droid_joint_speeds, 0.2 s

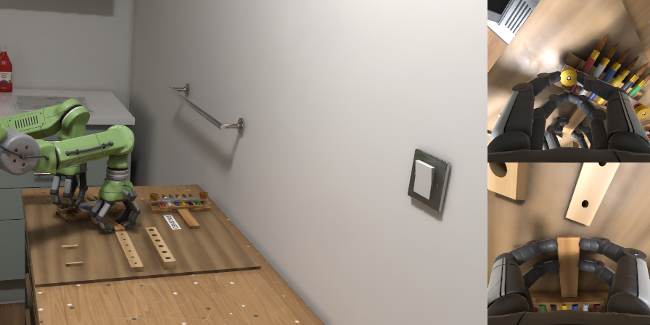R joints -27 22 22 50 142 115 -32, 535 40 10, 0 0 -100, -93 -37 0, 27, tips 18 -22 129, 18 21 129, -18 21 129, -18 -22 130. L joints -11 -25 56 76 128 137 6, 424 135 56, 0 0 -100, 68 73 0, 18, tips 19 17 145, 18 -17 146, -18 -4 145, -18 4 145. Torso joints 775. Base. Camera 223 -1593 701, 37 89 -27, 93 -36 9

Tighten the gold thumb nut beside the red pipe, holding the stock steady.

[0.00, 0.05, -0.13, 0.09, -0.01, 0.02, -0.01, 0.90, 0.000, 0.000, 0.000, 0.000, 0.000, 0.000, 0.000, 0.000, 0.000, 0.000, 0.000, 0.000, -0.01, -0.12, 0.21, -0.16, 0.10, -0.14, -0.19, 0.98, 0.000, 0.000, 0.000, 0.000, 0.000, 0.000, 0.000, 0.000, 0.000, 0.000, 0.000, 0.000, 0.005, 0.000, 0.000, 0.00]
